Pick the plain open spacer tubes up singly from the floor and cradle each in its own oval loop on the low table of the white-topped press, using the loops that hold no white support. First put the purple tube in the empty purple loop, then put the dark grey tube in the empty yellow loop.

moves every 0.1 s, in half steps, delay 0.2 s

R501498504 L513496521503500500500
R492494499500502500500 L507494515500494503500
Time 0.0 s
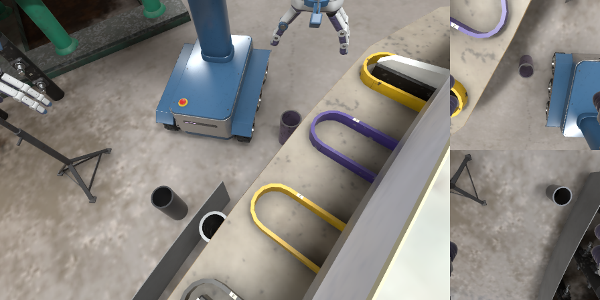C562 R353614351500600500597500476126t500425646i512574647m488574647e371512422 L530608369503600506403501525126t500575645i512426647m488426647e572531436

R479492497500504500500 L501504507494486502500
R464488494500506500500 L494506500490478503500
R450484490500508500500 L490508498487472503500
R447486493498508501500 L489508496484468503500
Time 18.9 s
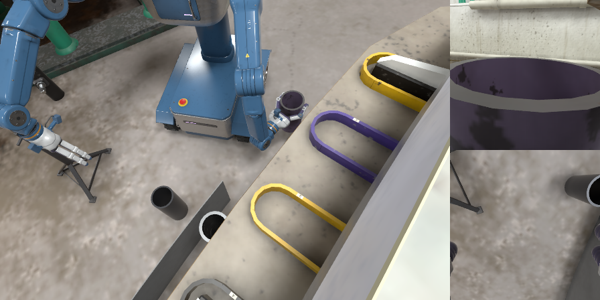C562 R339681346500600501595500468126t500425646i512574647m488574647e363590421 L544732424570486570571500430075t500548645i512456646m488456645e497659397

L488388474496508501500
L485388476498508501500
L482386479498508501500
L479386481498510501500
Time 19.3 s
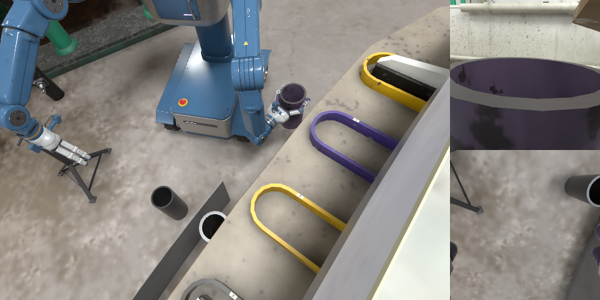C562 R339681346500600501595500468126t500425646i512574647m488574647e363590421 L542711418574486566566500425075t500548645i512456646m488456645e496637387

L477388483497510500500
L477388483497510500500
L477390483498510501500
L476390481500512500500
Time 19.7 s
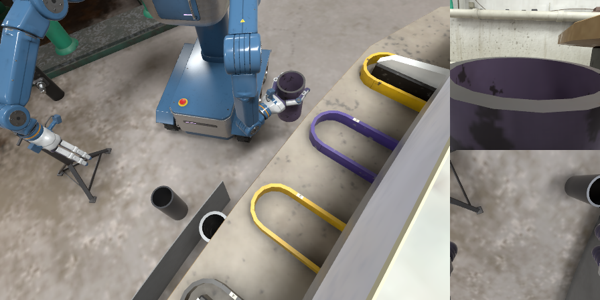C562 R339681346500600501595500468126t500425646i512574647m488574647e363590421 L537689413579487559560500420075t500548645i512456646m488456645e493615384

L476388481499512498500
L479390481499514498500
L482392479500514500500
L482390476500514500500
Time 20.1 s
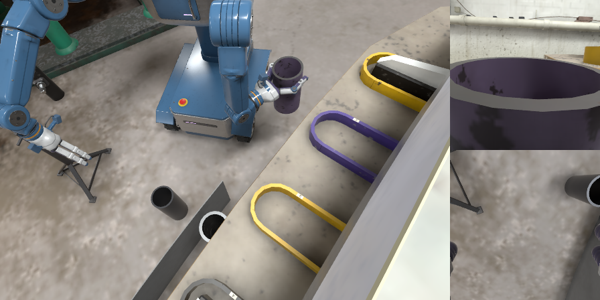C562 R339681346500600501595500468126t500425646i512574647m488574647e363590421 L533667408585486551552500414075t500548645i512456646m488456645e488594388

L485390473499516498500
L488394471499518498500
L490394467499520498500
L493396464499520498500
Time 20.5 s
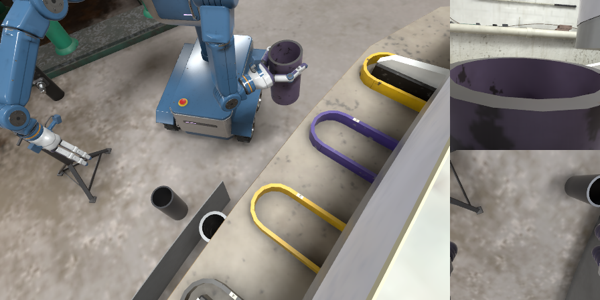C562 R339681346500600501595500468126t500425646i512574647m488574647e363590421 L530645401590484540541500409075t500548645i512456646m488456645e482574398

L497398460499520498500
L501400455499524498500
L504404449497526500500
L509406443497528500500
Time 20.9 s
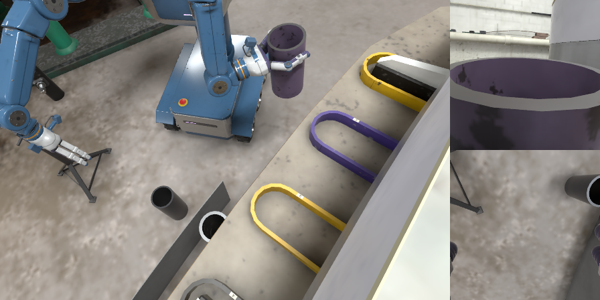C562 R339681346500600501595500468126t500425646i512574647m488574647e363590421 L529625391595483525526500403075t500548645i512456646m488456645e480560410

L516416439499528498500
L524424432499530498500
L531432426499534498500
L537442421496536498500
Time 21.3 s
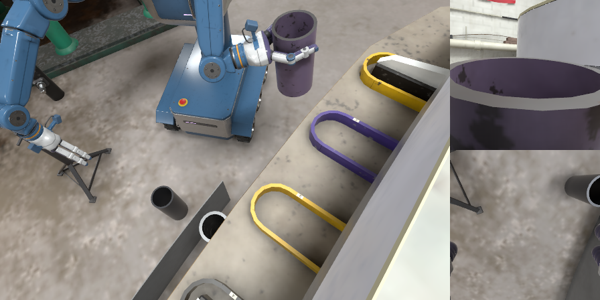C562 R339681346500600501595500468126t500425646i512574647m488574647e363590421 L532609377598481505505500400075t500549645i512456646m488456645e486550419

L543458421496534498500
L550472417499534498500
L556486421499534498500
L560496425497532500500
